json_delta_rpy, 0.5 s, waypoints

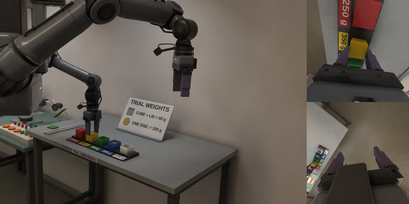R 590 -151 419, 0 0 -100, 0 -100 0, 94. L 287 505 64, 0 0 -100, 75 66 0, 49. Base. Camera 290 -1176 595, 19 96 -20, 98 -19 5

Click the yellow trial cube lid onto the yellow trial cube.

{"right": {"position": {"x": 0.2, "y": -1.0, "z": 0.3}}, "left": {"position": {"x": -0.3, "y": 0.1, "z": -0.8}, "grip": 0.68}, "base": {"forward": 0.2, "left": -0.1, "turn_left": 0.0}}
